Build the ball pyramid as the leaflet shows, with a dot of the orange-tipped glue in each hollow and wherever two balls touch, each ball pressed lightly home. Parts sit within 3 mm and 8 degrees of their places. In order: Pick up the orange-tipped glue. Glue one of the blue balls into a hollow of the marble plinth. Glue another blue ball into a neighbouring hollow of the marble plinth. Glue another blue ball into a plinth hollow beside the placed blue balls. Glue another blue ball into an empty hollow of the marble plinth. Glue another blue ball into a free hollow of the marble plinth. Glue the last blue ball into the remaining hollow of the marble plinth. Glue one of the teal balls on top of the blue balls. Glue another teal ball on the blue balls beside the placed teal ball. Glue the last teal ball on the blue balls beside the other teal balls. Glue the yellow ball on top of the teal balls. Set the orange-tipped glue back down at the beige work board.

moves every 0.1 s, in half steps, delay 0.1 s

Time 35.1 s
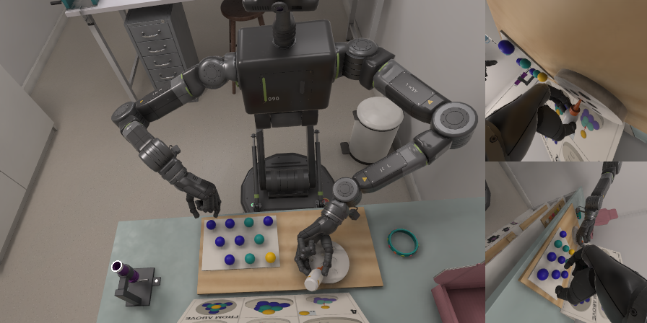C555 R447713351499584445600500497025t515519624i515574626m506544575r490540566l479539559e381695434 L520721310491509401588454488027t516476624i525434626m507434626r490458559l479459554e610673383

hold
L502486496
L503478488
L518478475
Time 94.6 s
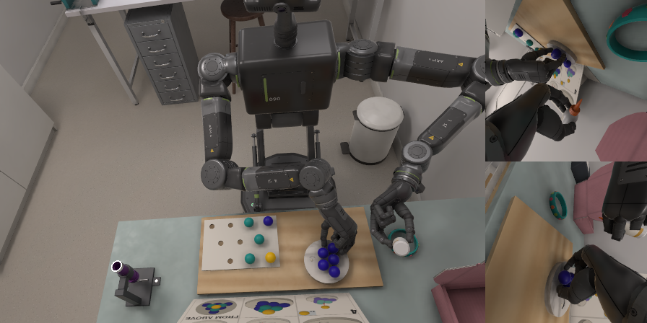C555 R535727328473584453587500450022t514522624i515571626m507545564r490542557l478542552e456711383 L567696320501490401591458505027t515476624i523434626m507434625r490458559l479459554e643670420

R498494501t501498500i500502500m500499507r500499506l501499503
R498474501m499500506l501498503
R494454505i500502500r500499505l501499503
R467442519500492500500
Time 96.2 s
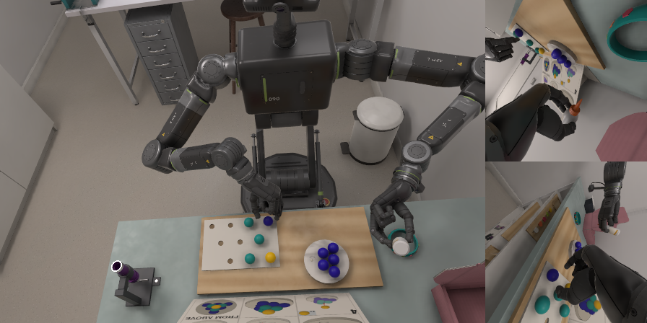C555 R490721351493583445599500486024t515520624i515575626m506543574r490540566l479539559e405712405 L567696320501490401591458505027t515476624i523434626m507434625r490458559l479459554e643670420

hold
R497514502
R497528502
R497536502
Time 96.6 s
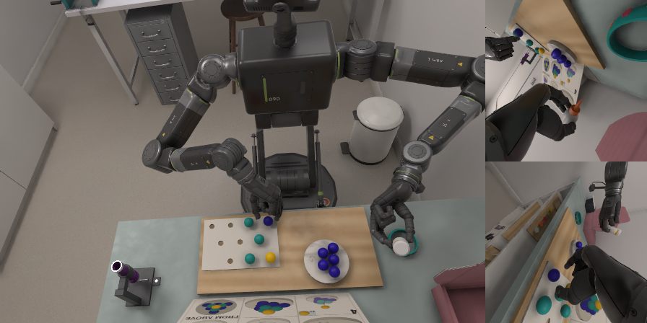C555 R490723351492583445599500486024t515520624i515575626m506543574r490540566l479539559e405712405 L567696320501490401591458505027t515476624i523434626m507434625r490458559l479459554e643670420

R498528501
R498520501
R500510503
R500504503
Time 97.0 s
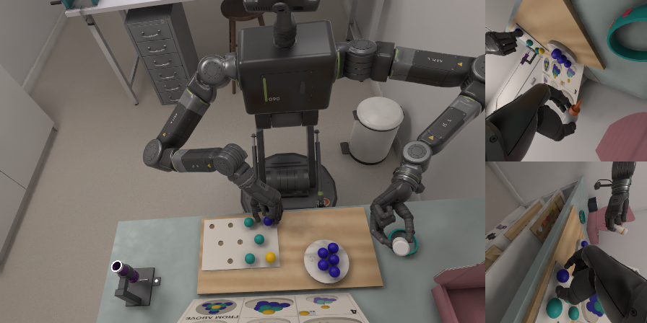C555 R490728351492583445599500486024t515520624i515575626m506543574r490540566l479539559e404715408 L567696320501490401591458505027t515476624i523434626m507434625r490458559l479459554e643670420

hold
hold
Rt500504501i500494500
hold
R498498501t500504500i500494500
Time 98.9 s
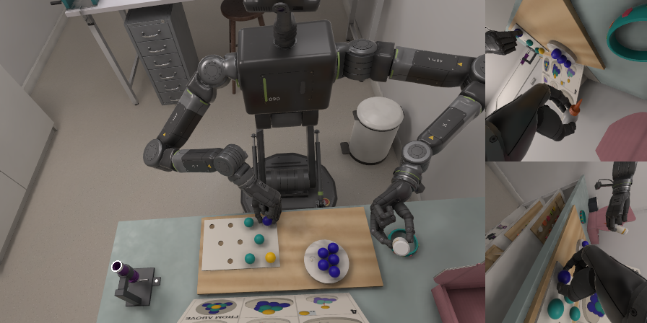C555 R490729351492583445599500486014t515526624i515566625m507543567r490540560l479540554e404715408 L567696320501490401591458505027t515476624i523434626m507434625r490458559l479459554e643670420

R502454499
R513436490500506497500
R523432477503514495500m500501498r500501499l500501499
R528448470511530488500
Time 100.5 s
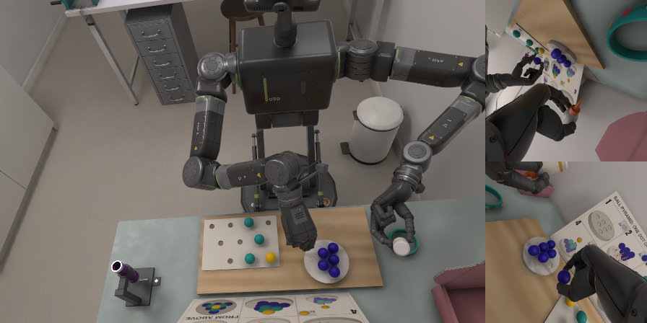C555 R513714327491599490534494406014t515526624i515566625m507545563r489543556l478542551e444705381 L567696320501490401591458505027t515476624i523434626m507434625r490458559l479459554e643670420

R520504471512542486500e537468486
R518518478508524491500
R513528484502510496500
R508524494
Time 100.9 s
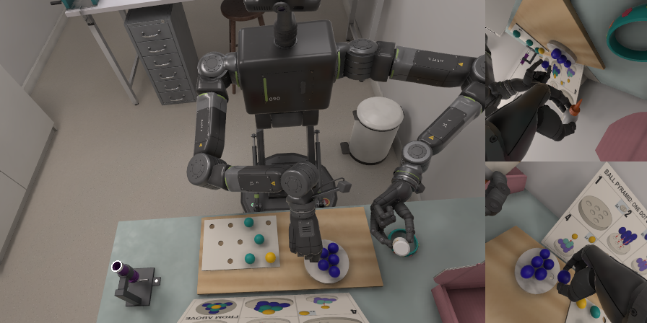C555 R518716321500600500506500400014t515526624i515566625m507545563r489543556l478542551e450697378 L567696320501490401591458505027t515476624i523434626m507434625r490458559l479459554e643670420

hold
hold
hold
hold
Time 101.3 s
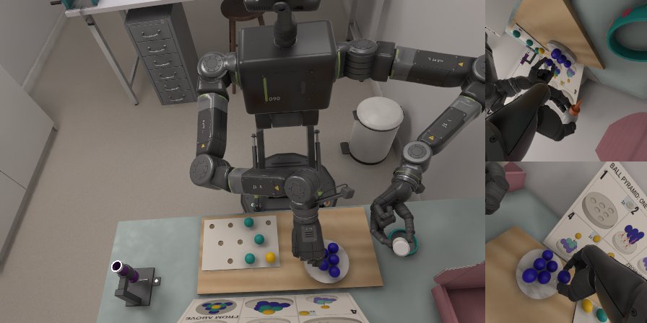C555 R519719320500600500505500400014t515526624i515566625m507545563r489543556l478542551e451699378 L567696320501490401591458505027t515476624i523434626m507434625r490458559l479459554e643670420

hold
R496498501
hold
hold
hold
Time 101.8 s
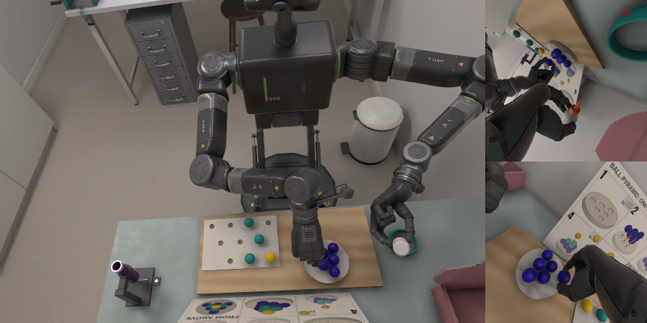C555 R519719320500600500505500400014t515526624i515566625m507545563r489543556l478542551e451699378 L567696320501490401591458505027t515476624i523434626m507434625r490458559l479459554e643670420

R501510502
R504524502
R502530503
R500524503
R497518502
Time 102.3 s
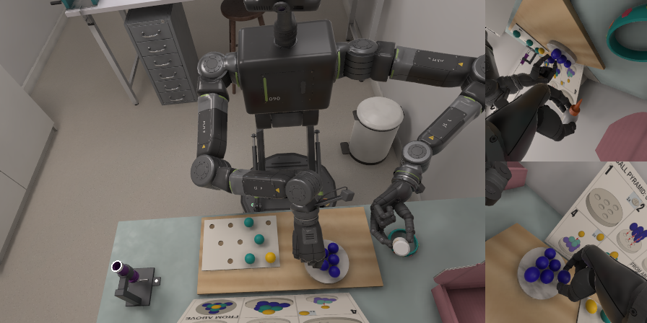C555 R520723320500600500505500400014t515526624i515566625m507545563r489543556l478542551e451701379 L567696320501490400591458505027t515476624i523434626m507434625r490458559l479459554e643670420

R497514502
R498512501
R498508501
R500506503
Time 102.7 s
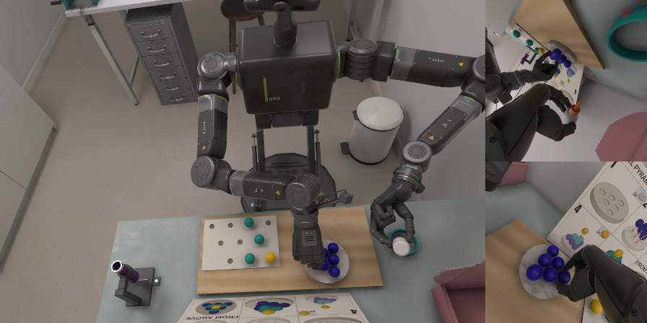C555 R520727320500600500505500400014t515526624i515566625m507545563r489543556l478542551e451703380 L567696320501490401591458505027t515476624i523434626m507434625r490458559l479459554e643670420

hold
hold
R497500502
R497496502t502509498i501491498
Rt500503499i500497499
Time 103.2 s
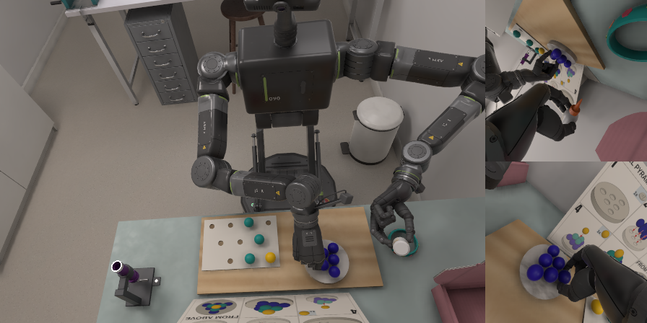C555 R520727320500600500505500400014t515527624i515566625m507545563r489543556l478542551e451703380 L567696320501490401591458505027t515476624i523434626m507434625r490458559l479459554e643670420

Rt500499500i500501500
Ri500501500
Rt500498500i501502500
Rt500498500i500502500
Rt500496500i500504500
Rm500499502r500499501l500499501
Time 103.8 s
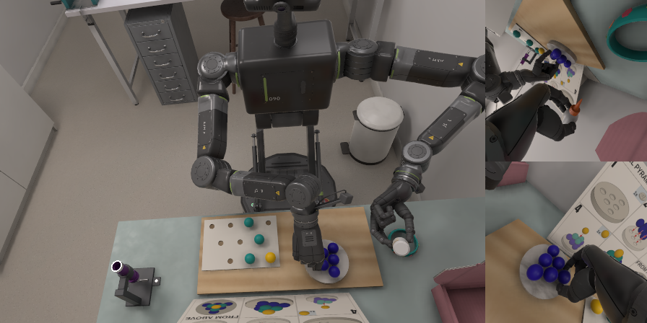C555 R520727320500600500505500400018t515524624i516569625m507545563r489543556l478542551e451703380 L567696320501490401591458505027t515476624i523434626m507434625r490458559l479459554e643670420

Rt500498500m500499505r501497503l500500503
Rm500498507r500498506l501498505
R498494501t500498500i500502500m500499507r500499504l501499503
R498474501m500500506r500500503l501497504
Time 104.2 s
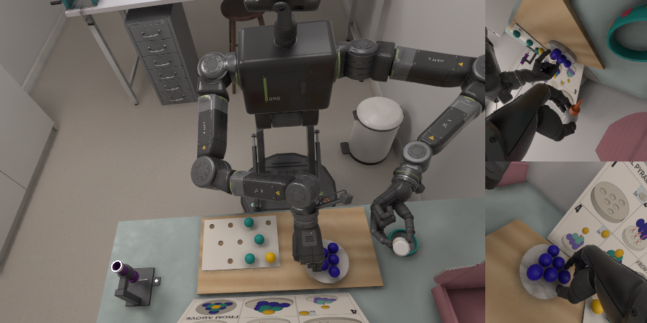C555 R520727320500600500505500400022t515521624i515572626m507544567r490540559l478541554e451703380 L567696320501490401591458505027t515476624i523434626m507434625r490458559l479459554e643670420

R495452504500498500500r500500502
R484442512497490502500m500500503l501499503
R472448522494480505500r500500502
R461468528489464509500r500500502
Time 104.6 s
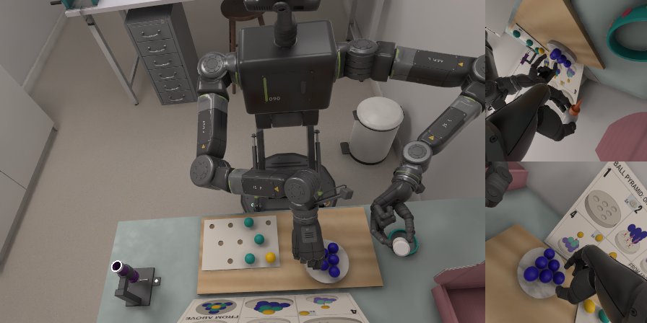C555 R519720321499600499507499400024t515520624i515574626m507543573r490540563l479538558e450700379 L567696320501490401591458505027t515476624i523434626m507434625r490458559l479459554e643670420

R457484532486450511500r500500502l500501501e423500513 L494498502
R452498536483442514500r500500502e411504520 L476500502500502500500
R448500541483442514500 L453504502e483498465
R445502544483440514500 L423510500500504500500e468500441
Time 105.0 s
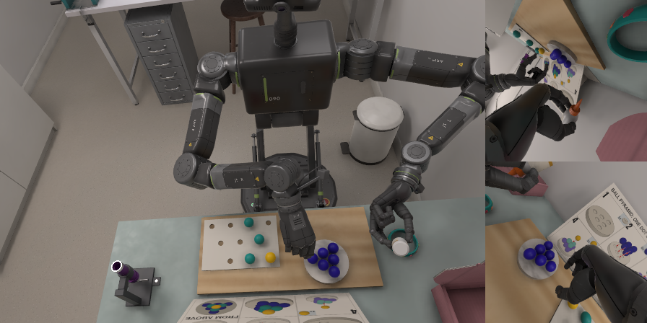C555 R511716326494599489537492407024t515520624i515574626m507543574r490540565l479539559e436700381 L566697320501490401591458505027t515476624i523434626m507434625r490458559l479459554e643670419

R442500543483440514500 L402514502500506500500e460498427
R442504543483440514500 L383518501500508500500
R441502542483442514500 L375518500498508501500
R442500543483442514500 L379518499498508501500
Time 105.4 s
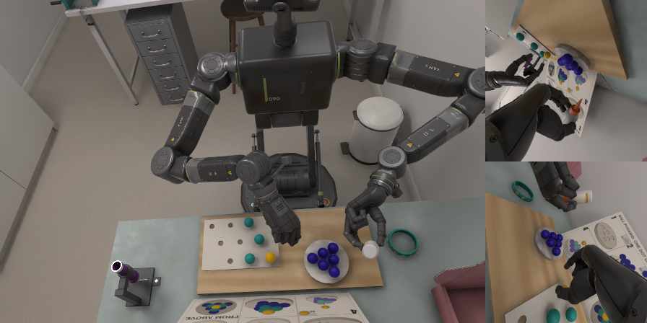C555 R500716334491596473571487431024t515520624i515574626m507543574r490540566l479539559e418701389 L548700319497490401591458502027t515476624i523434626m507434625r490458559l479459554e635670406

R442502543483440514500 L393520501500508500500
R442502543483440514500 L426526503
R441502542483440514500 L454528503e465520469
R444502539483440514500 L481520502e484514487
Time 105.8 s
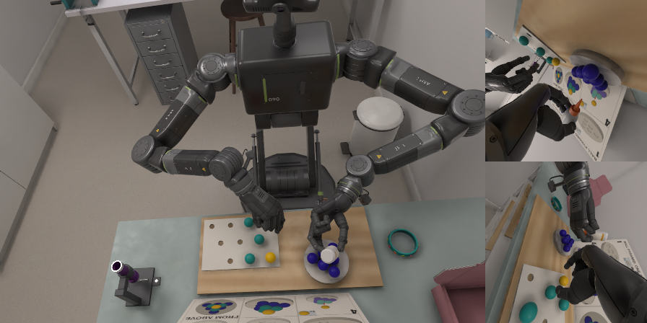C555 R489717341496591459593489466024t515520624i515574626m507543574r490540566l479539559e402698400 L528704319493490401591458497027t515476624i523434626m507434625r490458559l479459554e622674392

R447502537483442514500 Le493506495
R460502530484446512500
R467506523486452511500
R475514517491470507500 L501498502
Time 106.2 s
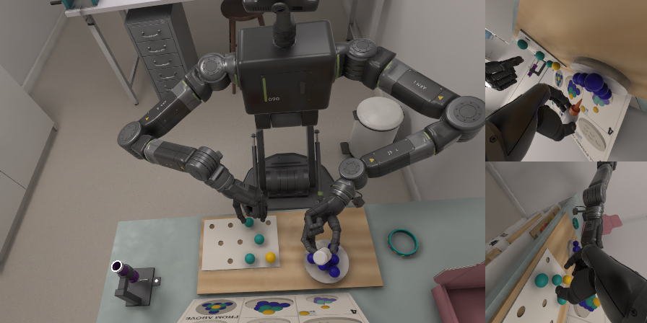C555 R479717348506586449600496505024t515520624i515574626m507543574r490540566l479539559e391694411 L525707319493490401591458497027t515476624i523434626m507434625r490458559l479459554e620676390

R477524516
R484520512
hold
hold
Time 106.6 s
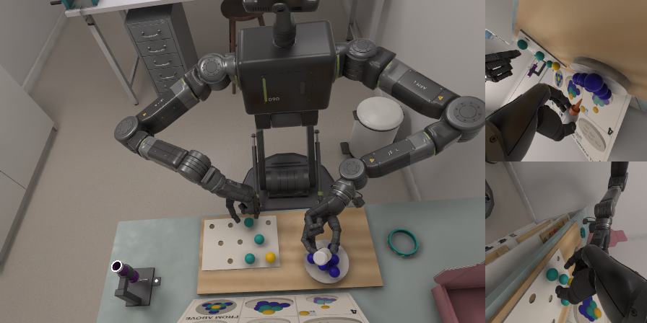C555 R475721351510584446598500518024t515520624i515574626m507543574r490540566l479539559e388694416 L525707319492490401591458497027t515476624i523434626m507434625r490458559l479459554e620676390

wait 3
R501498502
R504498502
hold
hold
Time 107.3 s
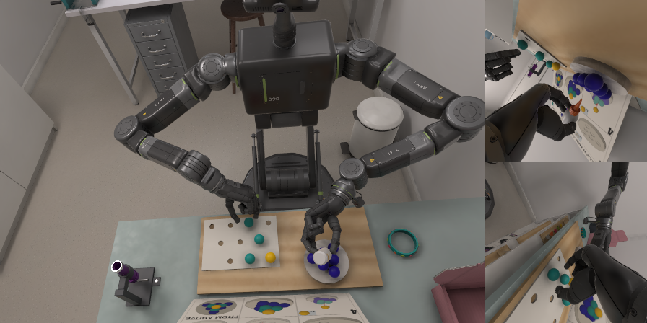C555 R475721351510584446598500518024t515520624i515574626m507543574r490540566l479539559e388694416 L525707319492490401591458497027t515476624i523434626m507434625r490458559l479459554e620676390

hold
L505508506
L509516511
L513524513500500503500
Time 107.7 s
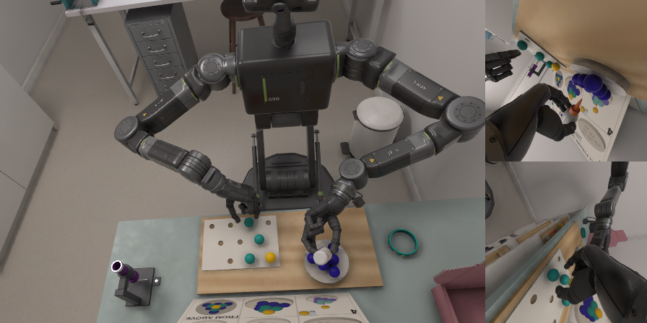C555 R475721351510584446598500518024t515520624i515574626m507543574r490540566l479539559e388694416 L525708320493490401591458497027t515476624i523434626m507434625r490458559l479459554e620677390

L513522513
L509516511
L506508508
hold
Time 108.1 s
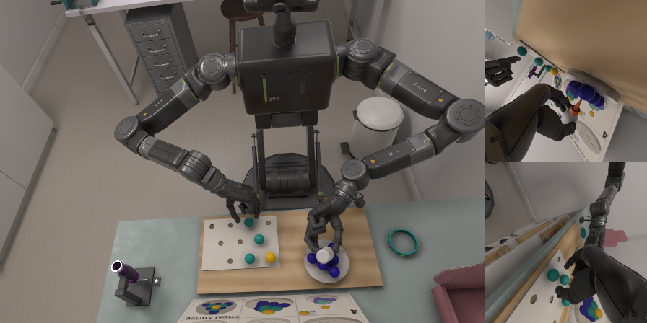C555 R475721351510584446598500518024t515520624i515574626m507543574r490540566l479539559e388694416 L527712322493490401591459497027t515476624i523434626m507434625r490458559l479459554e622681392

L501500502
hold
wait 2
L496484498
L491474495500502497500e491472489
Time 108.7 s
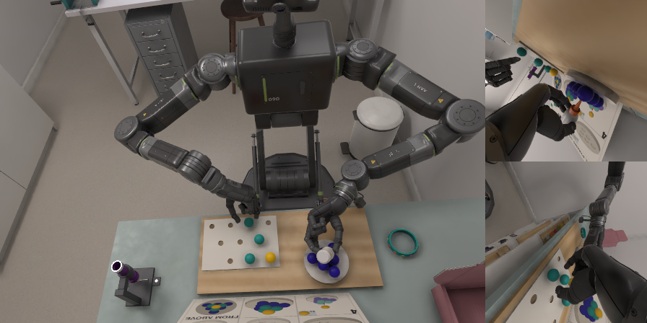C555 R475721351510584446598500518024t515520624i515574626m507543574r490540566l479539559e388694416 L528713322493490401591459497027t515476624i523434626m507434625r490458559l479459554e623681393

L481476489e483470482
L476490489
L481504495
L493516501
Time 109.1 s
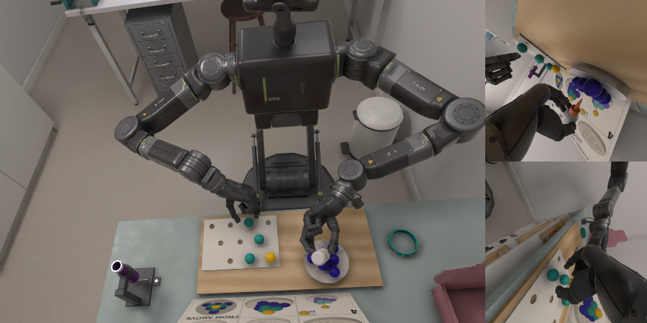C555 R475721351510584446598500518024t515520624i515574626m507543574r490540566l479539559e388694416 L524709319492490401591458496027t515476624i523434626m507434625r490458559l479459554e620677390

L502516506
L505510506
hold
hold
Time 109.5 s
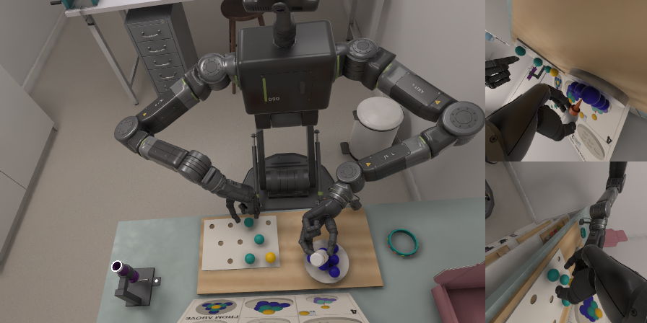C555 R475721351510584446598500518024t515520624i515574626m507543574r490540566l479539559e388694416 L524713320492490401591458497027t515476624i523434626m507434625r490458559l479459554e619680389

hold
L496484498
L491474495500498503500
L483476491
L478492489
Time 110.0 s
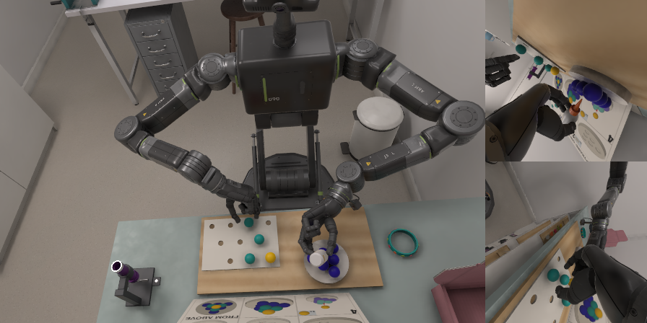C555 R475721351510584446598500518024t515520624i515574626m507543574r490540566l479539559e388694416 L523710319492490401591459497027t515476624i523434626m507434625r490458559l479459554e618678389

L483506495
L494516502
L503516508
L505510506
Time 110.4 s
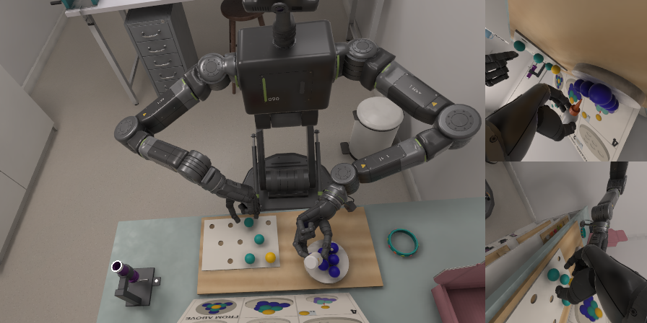C555 R475721351510584446598500518024t515520624i515574626m507543574r490540566l479539559e388694416 L520711318493490401591459497027t515476624i523434626m507434625r490458559l479459554e615679387

hold
hold
hold
L496486498
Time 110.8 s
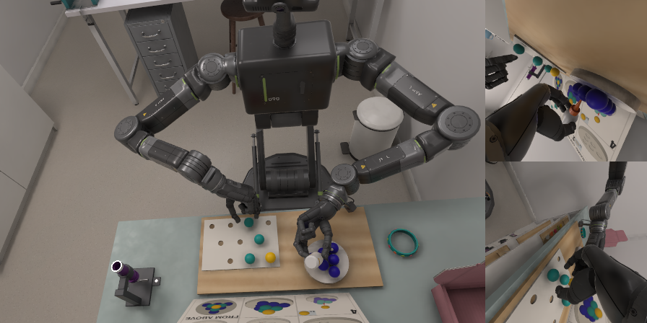C555 R475721351510584446598500518024t515520624i515574626m507543574r490540566l479539559e388694416 L520712318493490401591459497027t515476624i523434626m507434625r490458559l479459554e616681387

L492476493
L481476489499500498500
L476490489
L481506495
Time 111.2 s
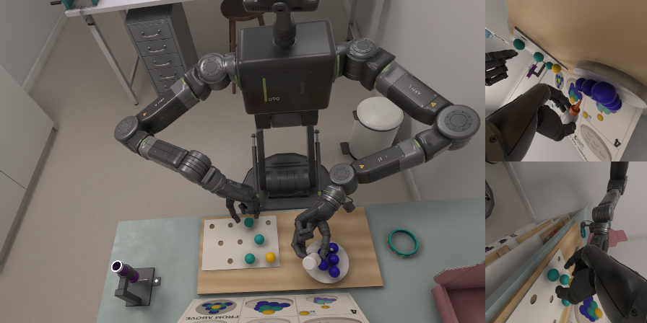C555 R475721351510584446598500518024t515520624i515574626m507543574r490540566l479539559e388694416 L518709317493490401591459497027t515476624i523434626m507434625r490458559l479459554e614679386

L494516502
L503514508
L505508506e500500500
L504502505e500496500
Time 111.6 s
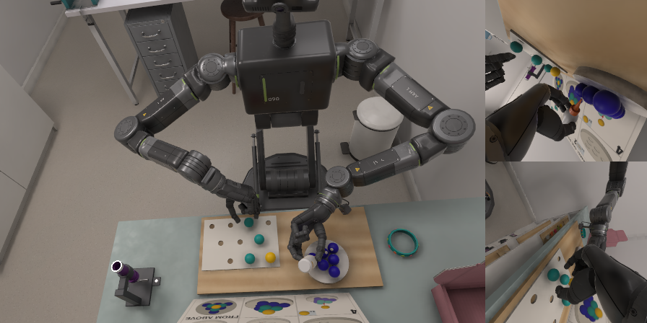C555 R475721351510584446598500518024t515520624i515574626m507543574r490540566l479539559e388694416 L516712317493490401591459497027t515476624i523434626m507434625r490458559l479459554e612681384

hold
hold
hold
hold
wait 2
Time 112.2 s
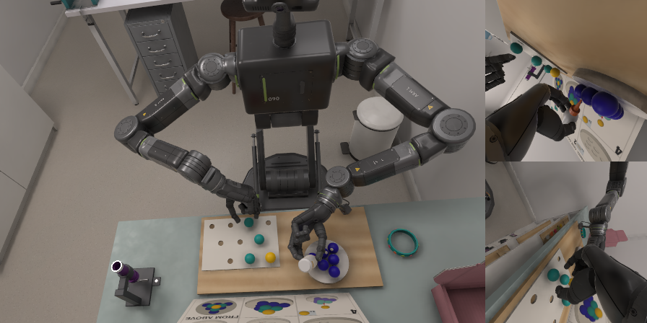C555 R475721351510584446598500518024t515520624i515574626m507543574r490540566l479539559e388694416 L516713317493490401591459497027t515476624i523434626m507434625r490458559l479459554e612680384

L502496503
hold
hold
R501498502
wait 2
L500486497
L501476492
